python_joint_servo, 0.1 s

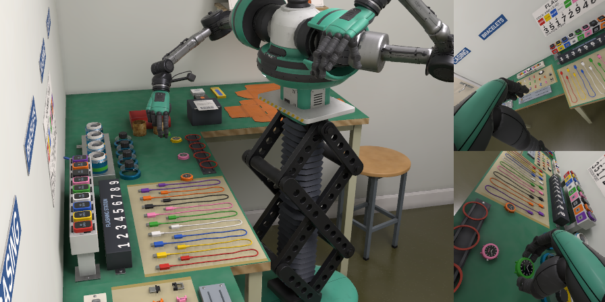R joints -15 78 -6 120 90 -44 -39, 354 -268 888, 0 -1 -100, 52 86 -1, 31, tips 15 22 125, 24 68 125, 7 68 125, -10 43 56, -22 41 51. L joints 97 123 -50 119 111 -92 3, 237 476 1279, 0 0 -100, -100 0 0, 96, tips 15 12 123, 21 -106 124, 4 -106 125, -13 -107 122, -28 -104 102. Torso joints 328. Base. Camera 1070 1506 1634, -44 -81 -39, -88 47 0
right.servo_j([-0.265, 1.354, -0.113, 2.092, 1.563, -0.772, -0.685])
right.gripper.move(0.031)
right.move_thumb(0.015, 0.022, 0.125)
right.move_index(0.024, 0.068, 0.125)
right.move_middle(0.007, 0.068, 0.125)
right.move_ring(-0.010, 0.043, 0.056)
right.move_little(-0.022, 0.041, 0.051)
left.servo_j([1.699, 2.146, -0.866, 2.080, 1.933, -1.608, 0.048])
left.gripper.move(0.096)
left.move_thumb(0.015, 0.012, 0.123)
left.move_index(0.021, -0.106, 0.124)
left.move_middle(0.004, -0.106, 0.125)
left.move_ring(-0.013, -0.107, 0.122)
left.move_little(-0.028, -0.104, 0.102)
torso.move(0.328)
base.move(0.000, 0.000, 0.000)

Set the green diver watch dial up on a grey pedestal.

right.servo_j([0.079, 1.133, -0.286, 1.983, 1.437, -0.987, -0.634])
right.gripper.move(0.017)
right.move_thumb(0.016, 0.036, 0.122)
right.move_index(0.023, 0.062, 0.124)
right.move_middle(0.007, 0.061, 0.123)
right.move_ring(-0.011, 0.042, 0.056)
right.move_little(-0.021, 0.041, 0.051)
left.servo_j([1.696, 2.143, -0.868, 2.078, 1.931, -1.606, 0.048])
